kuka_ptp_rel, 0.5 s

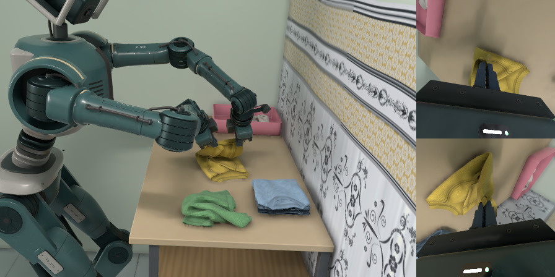R joints 83 17 -99 104 -137 46 -76, 474 111 101, 45 58 -68, -19 81 56, 3. L joints 98 4 -118 62 88 -95 -115, 560 129 100, 7 55 -84, 19 -83 -53, 4. Torso joints 340. Base. Camera 344 -1238 646, 8 93 -37, 100 -6 6

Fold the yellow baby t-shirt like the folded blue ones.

R: PTP_REL {A1 -8.00, A2 7.03, A3 1.76, A4 1.00, A5 -8.76, A6 -8.90, A7 3.23}
R: GRIP(5.8)
L: PTP_REL {A1 -6.02, A2 -10.87, A3 -3.37, A4 -14.33, A5 -2.97, A6 -2.94, A7 -4.38}
L: GRIP(6.4)
